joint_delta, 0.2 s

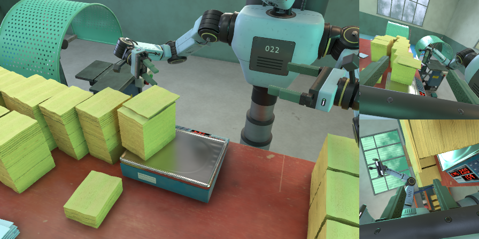R joints -37 36 61 118 -48 90 24, 225 -398 289, 46 86 -22, -10 -19 -98, 53. L joints 59 18 -17 88 -62 86 -37, 448 57 498, -25 -97 -7, -97 25 6, 110. Torso joints 337. Camera 1124 56 860, -74 -29 -61, -36 93 0

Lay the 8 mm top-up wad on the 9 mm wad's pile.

R514508471503485478501501 L500500500499500500500500
